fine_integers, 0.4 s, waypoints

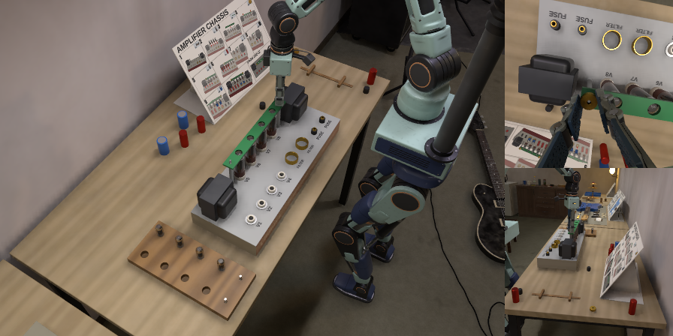R 413 159 1026, -1 -1 -100, -43 90 -1, 24. Base. Camera -79 1118 2040, 32 -52 -79, -85 -52 0
41254,15897,102578,6947,-30543,159,2446,0,0,0

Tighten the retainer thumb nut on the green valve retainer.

41296,15822,102673,-6792,-30662,227,1368,2,12,0
